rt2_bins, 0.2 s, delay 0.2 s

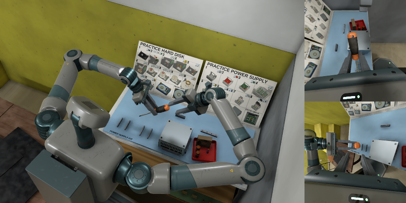R 498 -174 316, -5 67 -74, 6 -74 -67, 48. L 507 -66 205, 10 -59 -80, -96 -27 7, 27. Base. Camera -365 -507 1496, 55 29 -78, 51 -86 4

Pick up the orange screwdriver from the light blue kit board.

0 128 128 128 128 128 128 160 127 126 129 126 126 126 222 128 128 128
